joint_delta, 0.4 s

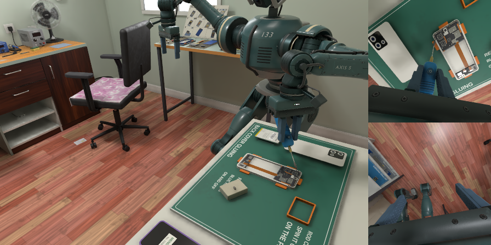R joints -26 135 40 108 -51 82 -138, 398 -252 193, 0 0 -100, 0 -100 0, 110. L joints 110 78 -101 108 91 -97 -84, 404 414 83, 4 9 -100, 92 -40 0, 29. Torso joints 253. Base. Camera 967 781 492, -45 -75 -49, -84 54 -5

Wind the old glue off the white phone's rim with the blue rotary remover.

L499510503489499497480471 B500500500
